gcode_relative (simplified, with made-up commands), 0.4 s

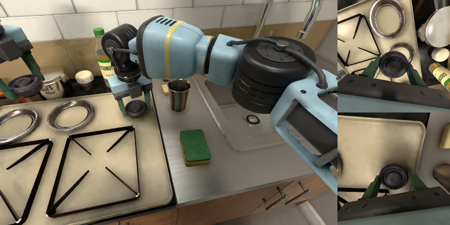R 613 7 869, 0 -1 -100, 28 -96 1, 70. L 620 264 994, 1 -1 -100, 86 -50 1, 70. Base. Head -12 45. Camera 219 -17 1231, 69 -15 -71, -21 -98 0

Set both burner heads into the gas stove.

T1 G91 G1 X0.2 Y-1.1 Z55.8 A0.0 B0.0 C0.0 S54.9
T2 G91 G1 X0.0 Y0.0 Z0.0 A0.0 B0.0 C0.0 S55.2
